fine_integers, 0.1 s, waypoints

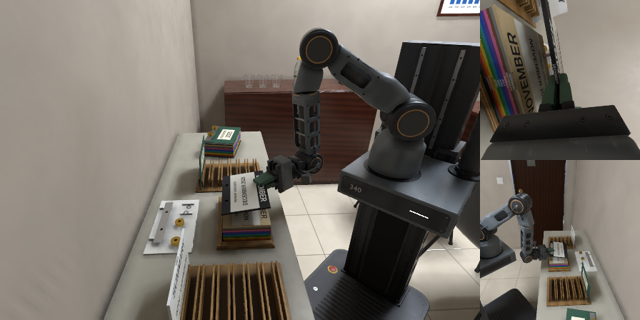R 386 -248 125, 96 -23 -13, 11 -10 99, 5. Base. Camera 908 212 569, -61 -64 -46, -72 70 -1
38604,-24845,12476,14678,10704,10306,483,0,0,0

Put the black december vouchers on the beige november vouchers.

38558,-24852,11477,14794,10774,10294,0,1,-1,0
